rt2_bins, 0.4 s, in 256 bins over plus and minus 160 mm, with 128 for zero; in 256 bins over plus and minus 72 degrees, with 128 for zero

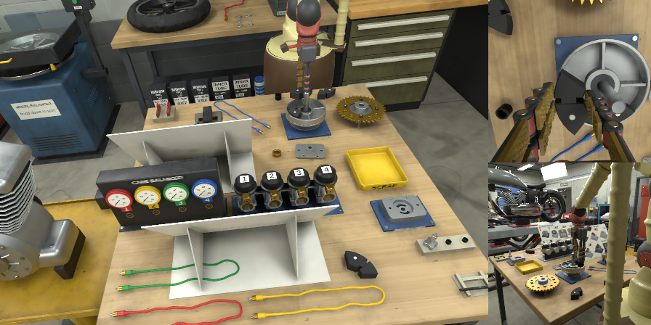R 487 131 146, -1 0 -100, 91 42 -1, 40. Base. Camera 1583 342 810, -66 -30 -69, -35 93 -8

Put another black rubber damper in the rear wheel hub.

0 127 128 120 128 128 129 195 128 128 128
